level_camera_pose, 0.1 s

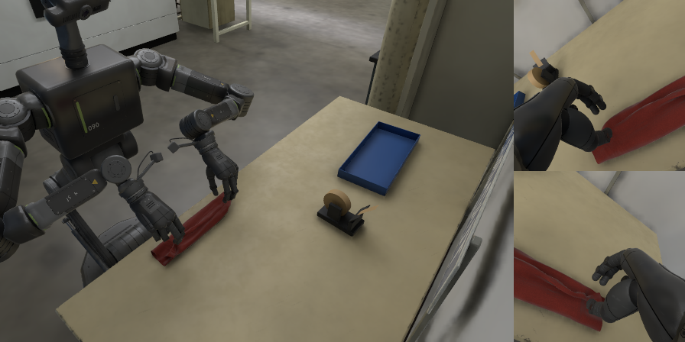R -224 725 598, 13 99 2, 77 -9 -63, 30, tips 15 24 124, 24 69 126, 6 69 125, -10 40 66, -22 39 59. L -104 724 748, 0 99 -14, -78 9 63, 30, tips 15 -24 124, 23 -69 125, 6 -69 125, -10 -40 66, -21 -39 59. Base. Camera 1592, 0 64 76, 100 0 0
R444681400513599502577491437030t500500500i500500500m500500500r500500500l500500500 L474681437500599486422509563030t500500500i500500500m500500500r500500500l500500500 B500500500

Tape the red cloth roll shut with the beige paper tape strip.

R444681400512599504578493437030t500499500m500501500l501500500 L474681437499599488422507563030t500501500r500500501
